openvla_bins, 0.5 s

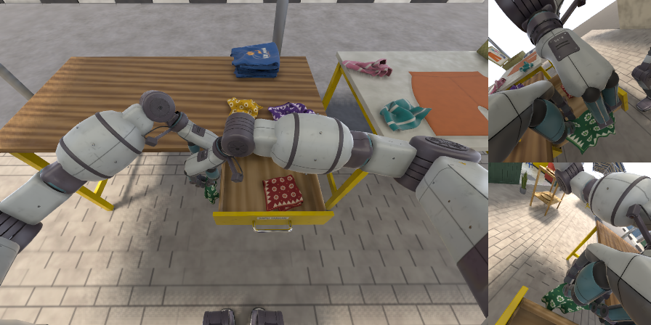R -127 66 642, 0 54 84, -100 -3 2, 0, tips 24 51 151, 30 71 155, 6 71 154. L -127 -4 691, -1 59 81, -100 -4 2, 0, tips 22 -52 151, 31 -70 154, 6 -67 152. Base. Head 0 56. Camera 1406, 0 -56 -83

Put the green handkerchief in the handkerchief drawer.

164 142 149 128 121 133 0 128 128 128 128 128 128 128 128 128 163 142 149 129 122 132 0 128 128 128 128 128 128 128 128 128 128 128 128 128 128
